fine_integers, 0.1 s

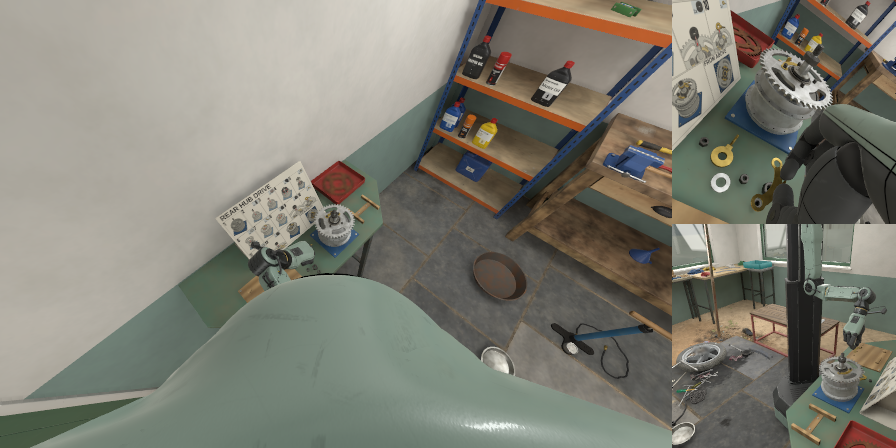R 480 116 114, 3 3 -100, 60 -80 -1, 0, tips 22 42 129, 24 69 131, 8 54 76, -14 52 67. Base. Head -3 58. Camera 99 -4 992, 53 -3 -85, -5 -100 0
47956,11568,11370,-29571,-9950,-615,34,2243,4198,12866,2422,6915,13129,829,5368,7580,-1357,5219,6734,0,0,0,-547,10132

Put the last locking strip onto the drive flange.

50410,8125,14563,-30009,-8807,-882,0,2259,4933,12538,2539,6223,12784,828,5318,7655,-1356,5227,6737,-1,0,5,-544,10130
